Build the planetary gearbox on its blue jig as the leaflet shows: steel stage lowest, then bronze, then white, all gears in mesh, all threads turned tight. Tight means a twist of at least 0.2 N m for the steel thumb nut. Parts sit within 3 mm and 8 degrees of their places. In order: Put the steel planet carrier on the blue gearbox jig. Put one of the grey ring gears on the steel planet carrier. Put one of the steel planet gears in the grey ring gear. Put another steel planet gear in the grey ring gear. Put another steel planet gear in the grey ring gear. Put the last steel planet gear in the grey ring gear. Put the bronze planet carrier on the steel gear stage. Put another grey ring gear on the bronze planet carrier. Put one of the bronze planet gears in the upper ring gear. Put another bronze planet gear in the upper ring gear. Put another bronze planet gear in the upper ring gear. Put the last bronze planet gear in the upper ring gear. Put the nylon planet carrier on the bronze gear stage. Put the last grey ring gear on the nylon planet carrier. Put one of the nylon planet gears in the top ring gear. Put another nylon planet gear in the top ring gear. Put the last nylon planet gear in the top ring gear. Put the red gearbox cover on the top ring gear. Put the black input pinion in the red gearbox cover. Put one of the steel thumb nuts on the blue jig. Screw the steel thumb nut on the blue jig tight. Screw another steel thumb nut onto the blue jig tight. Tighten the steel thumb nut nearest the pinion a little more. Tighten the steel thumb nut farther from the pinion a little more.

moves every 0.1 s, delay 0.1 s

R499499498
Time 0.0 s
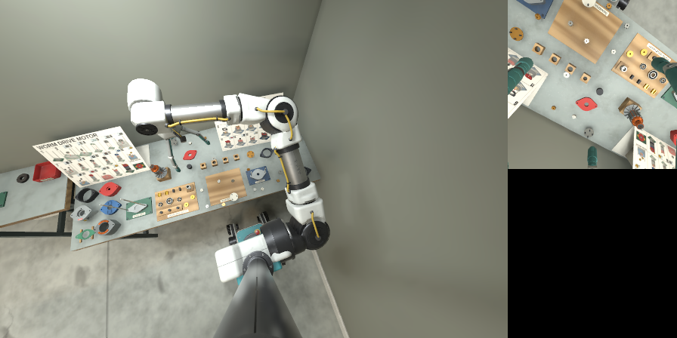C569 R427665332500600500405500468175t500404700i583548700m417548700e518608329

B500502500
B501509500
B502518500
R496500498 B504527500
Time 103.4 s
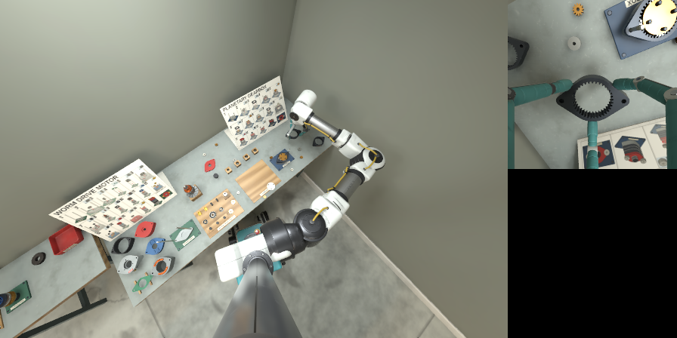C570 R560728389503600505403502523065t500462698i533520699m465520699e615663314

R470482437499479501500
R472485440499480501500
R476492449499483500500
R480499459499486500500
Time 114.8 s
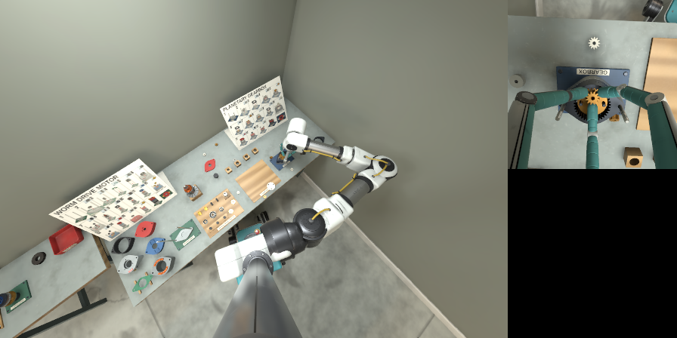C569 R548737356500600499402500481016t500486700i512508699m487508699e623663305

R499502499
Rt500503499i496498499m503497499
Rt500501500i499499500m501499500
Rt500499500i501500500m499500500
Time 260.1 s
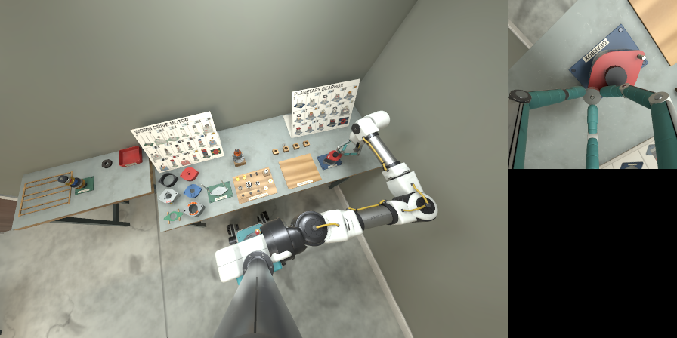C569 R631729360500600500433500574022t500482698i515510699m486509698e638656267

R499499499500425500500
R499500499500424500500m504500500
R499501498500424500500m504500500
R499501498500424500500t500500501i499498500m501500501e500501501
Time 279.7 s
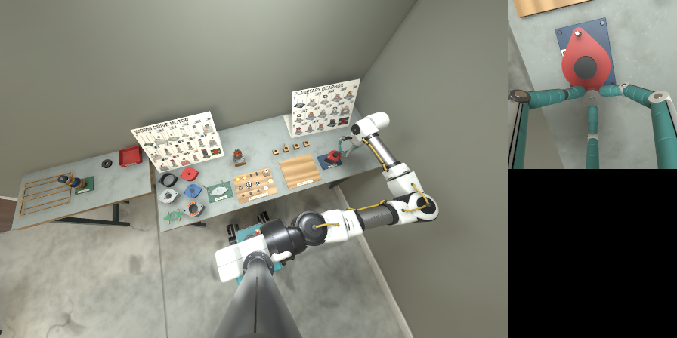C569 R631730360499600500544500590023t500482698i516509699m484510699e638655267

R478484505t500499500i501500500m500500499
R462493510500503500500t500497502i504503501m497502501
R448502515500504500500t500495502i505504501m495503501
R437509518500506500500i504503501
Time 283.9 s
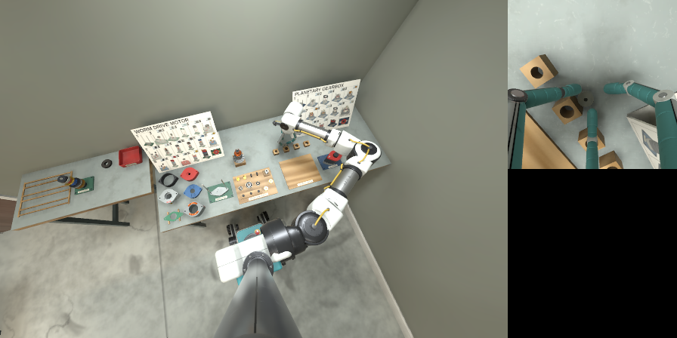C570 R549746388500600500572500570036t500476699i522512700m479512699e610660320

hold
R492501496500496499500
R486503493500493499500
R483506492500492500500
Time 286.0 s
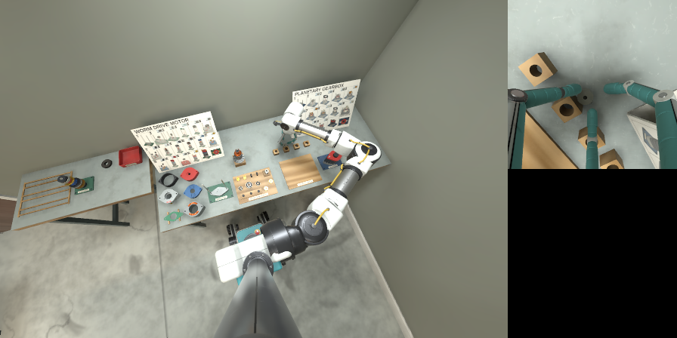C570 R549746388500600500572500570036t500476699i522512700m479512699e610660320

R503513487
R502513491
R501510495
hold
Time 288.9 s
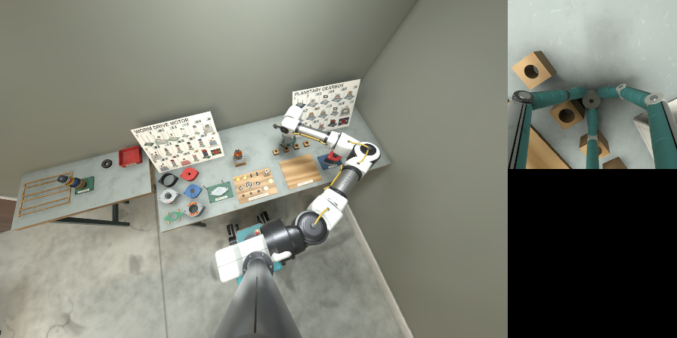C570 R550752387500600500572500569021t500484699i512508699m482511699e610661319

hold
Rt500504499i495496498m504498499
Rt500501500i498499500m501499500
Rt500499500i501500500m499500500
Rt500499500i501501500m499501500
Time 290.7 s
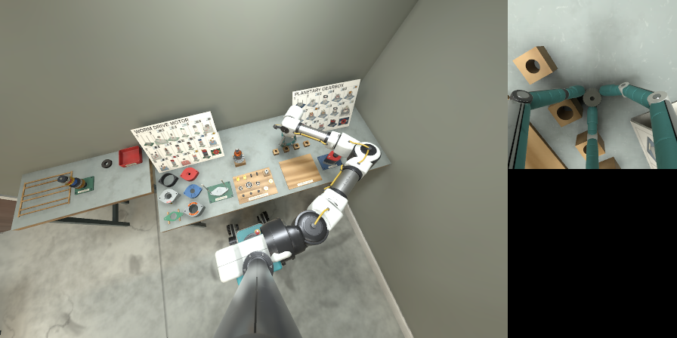C570 R550751387500600500567500575024t500482700i516509700m483509699e611661319

Rt500504499i495497498m505498499
R500499499t500507497i490494496m509495496
Ri491495497m507496497
Rt500506498
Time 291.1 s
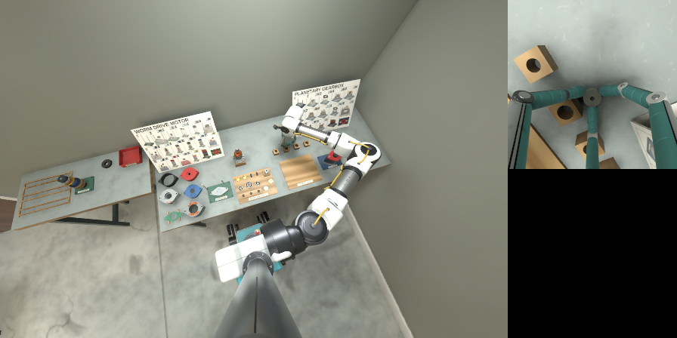C570 R550752386500600500566500575021t500483700i515508700m485509700e611661319

Rt500505499
Rm507495498
hold
hold
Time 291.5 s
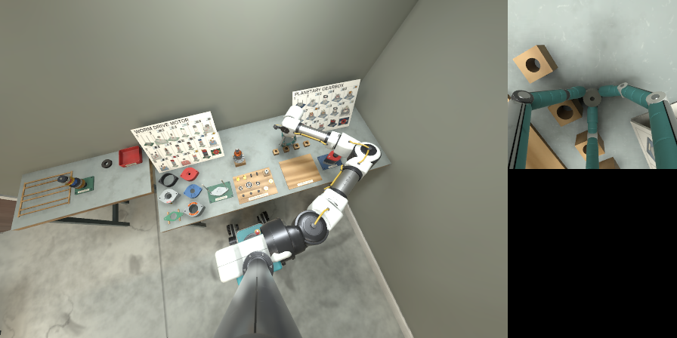C570 R550752387500600500566500575021t500483699i515508700m485509699e611661319

R500493498t500509497i487493495m512493496
R502486497t500510497i486493495m513493495
R506478495t500511497i486492495
R511473492m513492495
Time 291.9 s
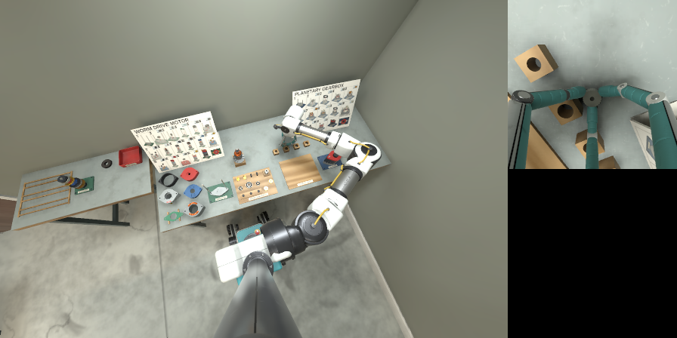C570 R550750386500600500566500575020t500483699i514508699m485509699e611661319

R518472489t500510497
R524472486
R532473482500499500500
R540474477
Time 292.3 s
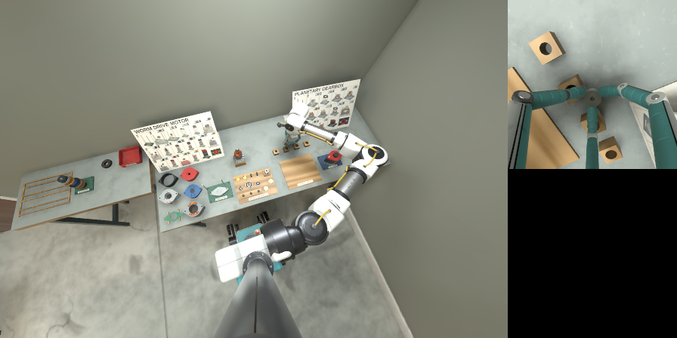C570 R554743384500600500566500575020t500484699i514508699m485509699e615659314

R547476473
R553478470500499500500
R557480468
R559480467
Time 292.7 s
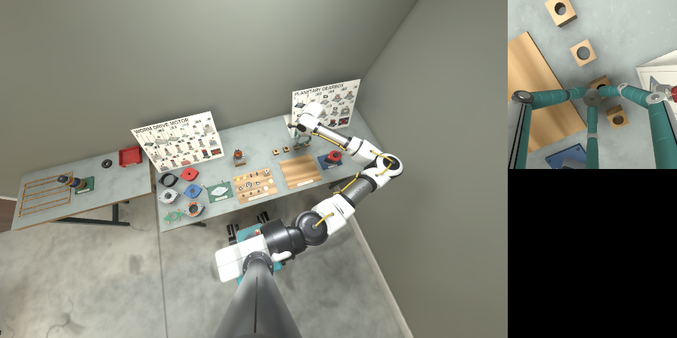C570 R569735376500600500566500576020t500484699i514508699m485509699e625657302

R560480466
R560480466500499499500
R560481466
R558482466e518502448
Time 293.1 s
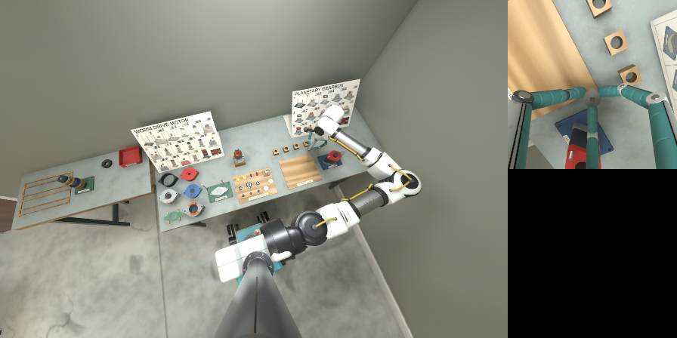C569 R588729366500600501565500576020t500484699i514508699m485509699e633656285

R552485470
R543490475
R531497482499499500500
R520502488
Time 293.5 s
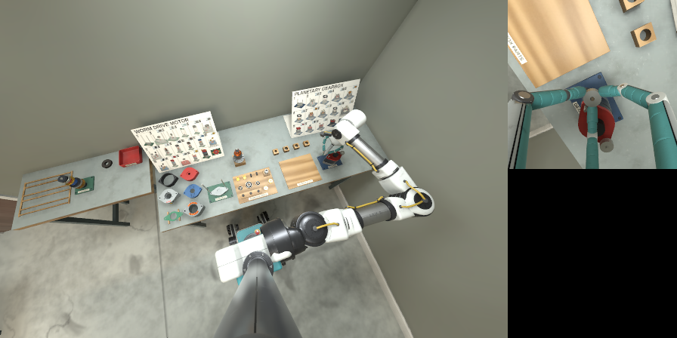C569 R605725357500600501565499576020t500484699i514508699m485509699e638656270

R511502493
hold
hold
hold
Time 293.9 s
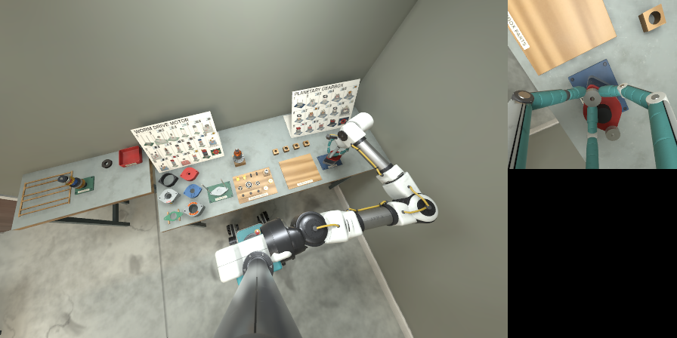C569 R610725354500600500564500577020t500484699i514508699m485509699e638656266

R499499499
hold
hold
hold
R498499499
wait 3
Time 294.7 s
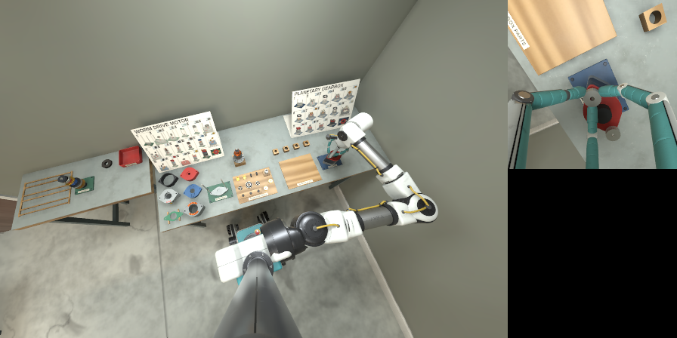C569 R610726354500600500564500577020t500484699i514508699m485509699e638656266

R499500498501500500500
R499502498
R499504498
R499506499
R499507499
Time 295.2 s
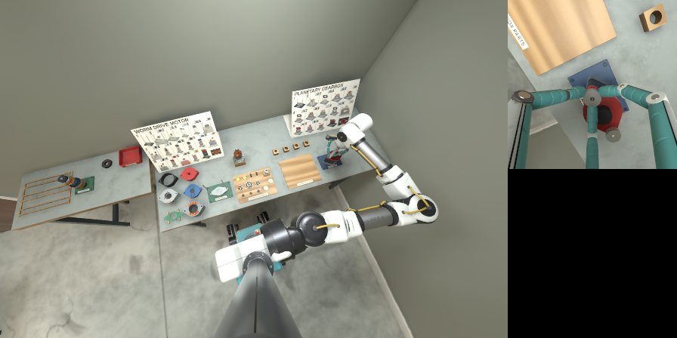C569 R610726354500600501564499577020t500484699i514508699m485509699e639656266

R499509499
R499506499m514492495
R499503499
Rt500508498i489493496m512494496
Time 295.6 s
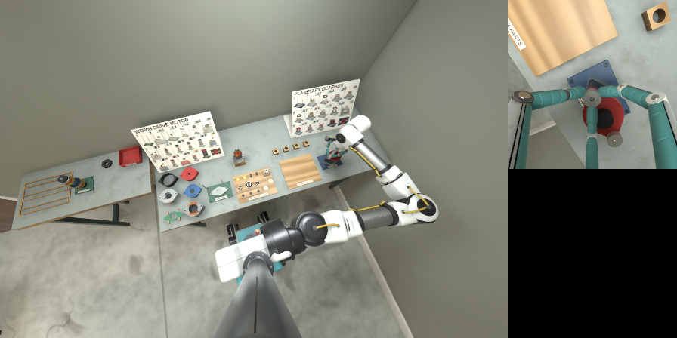C569 R610729354500600501564499577020t500484699i513508699m484508699e638656266

Rt500509497i487492495m514493495
hold
Rt500510497m515492495
R499499499500503500500t500514495i482489492m520489492
R499499499500508500500t500515495i480488492m522489491
R499499499499521500500m522488491
R499498499499538500500
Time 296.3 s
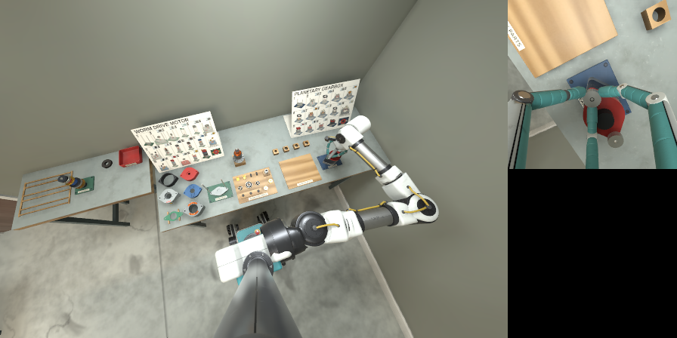C569 R610730354500600501566499575020t500484699i513508699m485509699e639656266

R499498500500552500500e500502502
R499498499500560500500
R499498499501563500500
R499498499501564500500
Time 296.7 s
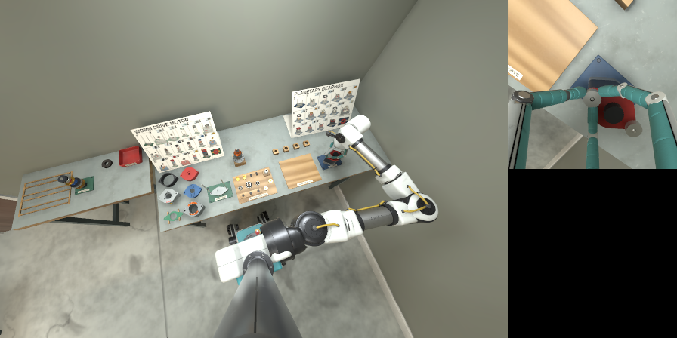C569 R610730354500600500593500537019t500484699i514507699m486509699e638656266

R499498499500554500500i478489491m520486491
R499498499500536500500
hold
hold
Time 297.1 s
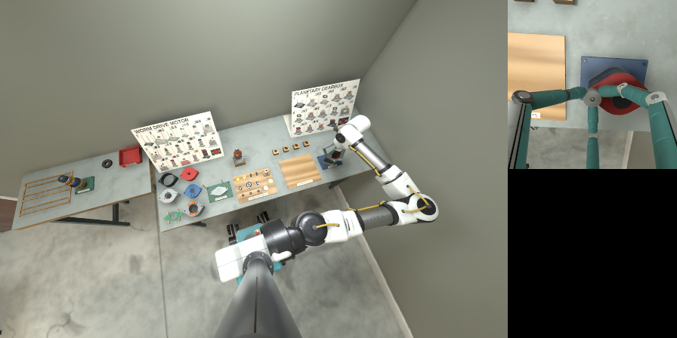C569 R610730354500600500597500477019t500484699i514508699m485509699e638656266

hold
hold
R499498499500477500500t500511497i484492494m515490494e500504501
R499497499500454500500t500504499i494497498m505496498
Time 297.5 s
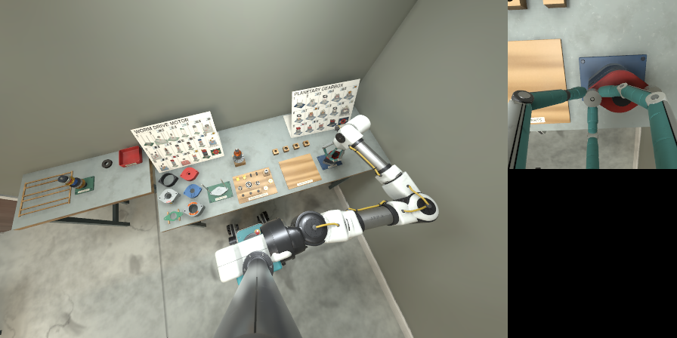C569 R610730354500600500596500472019t500484699i514508699m485509699e638656266

R499496499500436500500t500499500i501500500m500501500
R499495499500429500500t500499500m500502500
R499495498500426500500t500498500i502500500m500502500e500502501
R499496498500425500500i502500500m500501500
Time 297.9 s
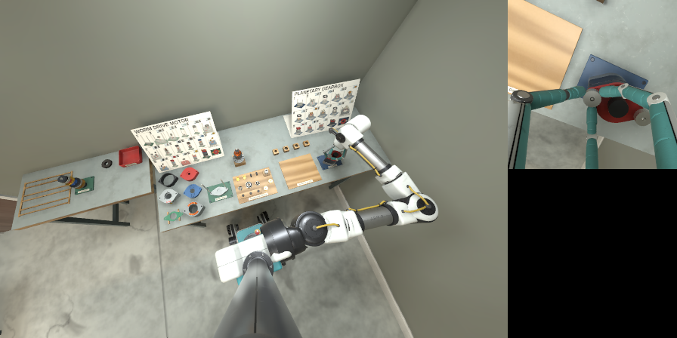C569 R610729354500600500596500527024t500482699i515509700m483509699e638656266

R499497499500425500500
R500498499500425500500
R500498499500425500500
R500499499500425500500m501500500e500501501
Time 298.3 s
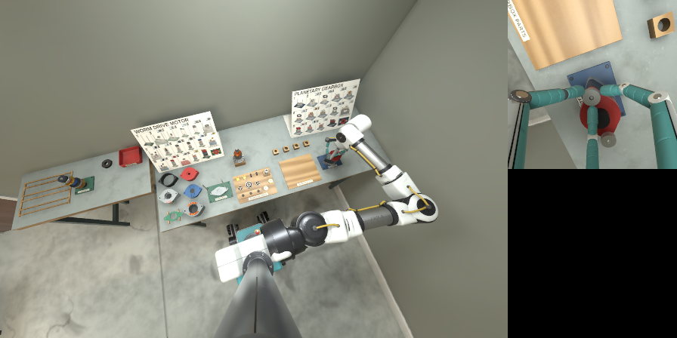C569 R610728354500600500546500589026t500481699i516509700m483510699e638656266

R499498499500425500500
R499499499500425500500
R499498499500425500500e500502501
R499499499500425500500t500501499
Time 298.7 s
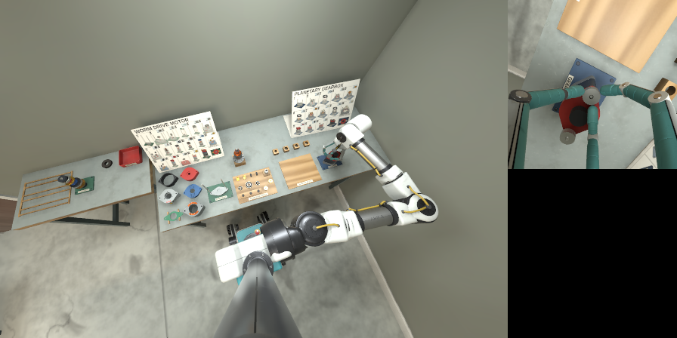C569 R610728354500600500467500594026t500480699i517509700m483510699e638656266

R499499499500425499500
R499499499500425499500t500502499
R499498498500425499500e500501501
R499498499500425500500
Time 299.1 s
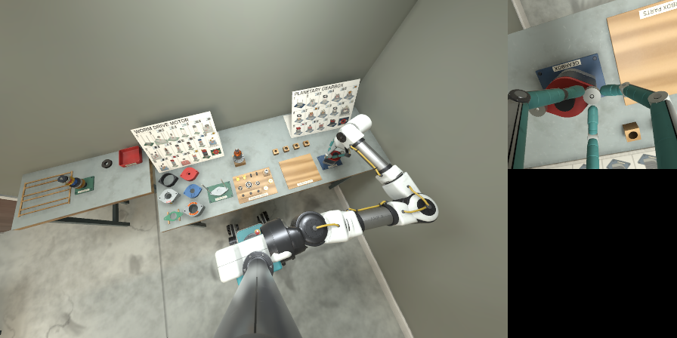C569 R610728354500600500408500540026t500481698i517509700m483510699e638656266

R499499499500425500500
R499500499500425500500t500501500
R499501499500425500500e500500501
R499501499500425500500t500497501m502498500
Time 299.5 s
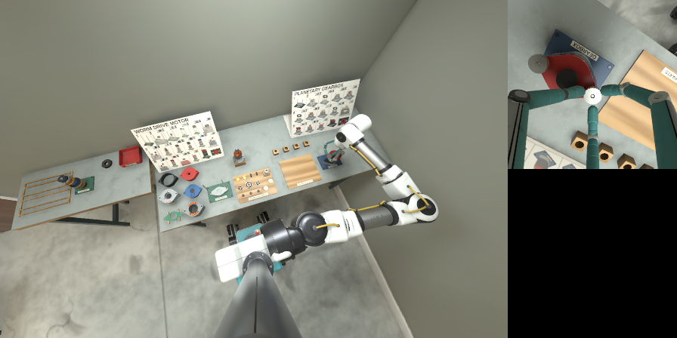C569 R610728354500600500408500461025t500482698i517510700m483510699e638656266

R499501499500425500500t500500501i496497498m503497499
R499501498500432500500t500507498i488492495m511493496e501502498
R499501498500470500500t500514495i480488492m517490493
R500500499501514500500i482488493m516492494
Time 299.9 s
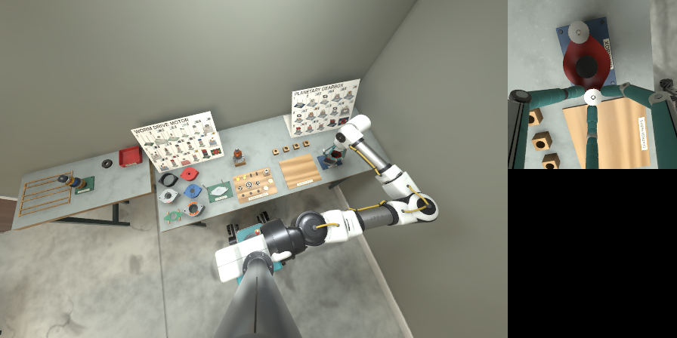C569 R610729354500600500465500406022t500482699i515510699m486507699e638656266

R500499499501550500500t500508498i486490495m512495496
R500499499500567500500t500507498e500501500
R500499499500573500500t500509498i484490494m514492495
R500499499500574500500t500508498i485492495m511494496
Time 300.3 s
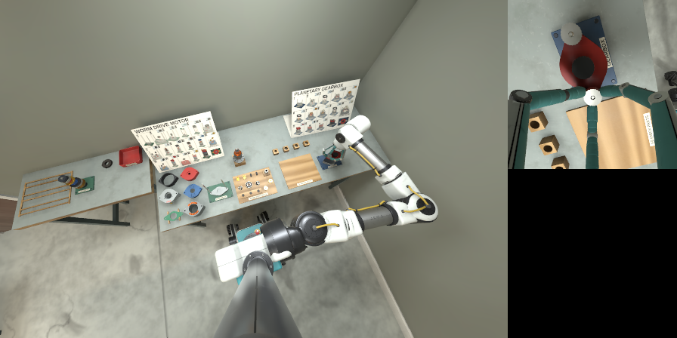C569 R610730354500600500447500415020t500483698i515509699m487507698e639656266

R499499499500575500500i484492495m512493496
R499499499500575500500t500510497i482491494m514492495e500500501
R499499499500575500500t500508497i485493495m511494496
R499499499500575500500
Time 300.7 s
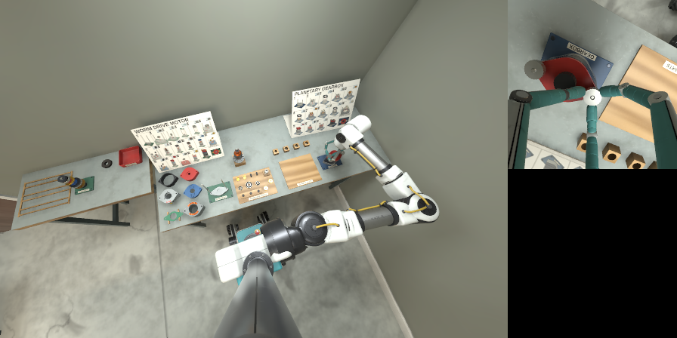C569 R611729354500600500401500489020t500483698i515509699m486507698e639655266

R499499498500575500500i486493495e500501501
R499499498500575500500t500508498
R499499498500575500500t500509497i485492495m513494495
R499499498500575500500t500511497i484491494m515493494e500502501
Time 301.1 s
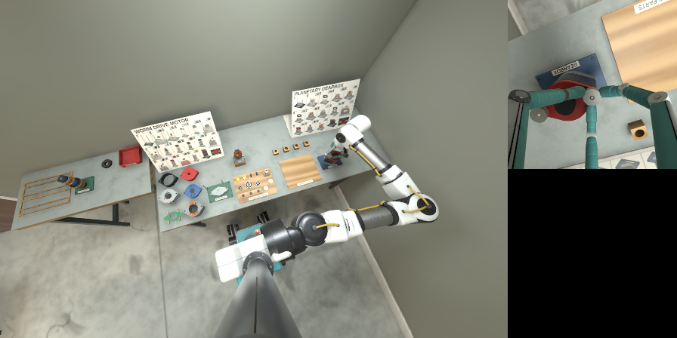C569 R611729354500600500424500565020t500482698i514509699m486506698e638656266

R498499499500575500500t500513496i481490493m517492493
R498499499501575500500t500513496m519491493
R498499499501575500500i481489493
R498499499501575500500e500502501
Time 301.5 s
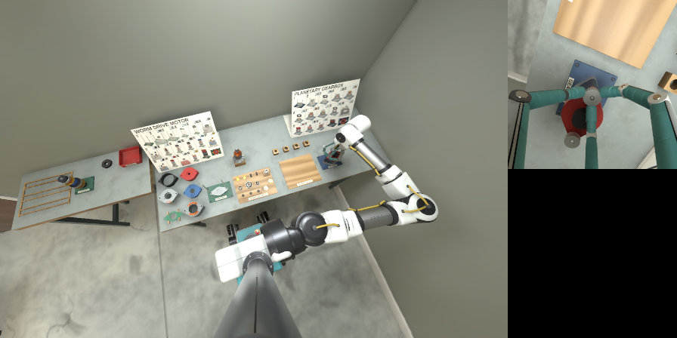C569 R610730354500600500496500600020t500483698i514509698m486506698e638656266

R498499499500575500500
R498499499500575500500
R498499500501575500500
R498499500501575500500e500502501
